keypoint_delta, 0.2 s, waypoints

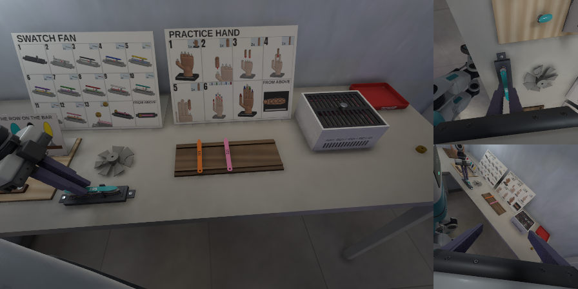R 414 95 35, -37 64 68, 69 -29 66, 128. L -336 465 268, 43 90 3, -8 0 100, 12. Base. Head 17 49. Camera 517, 0 75 66, 100 0 0

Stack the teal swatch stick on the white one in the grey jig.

R500500500 L500506500499500515501500485 B500500500
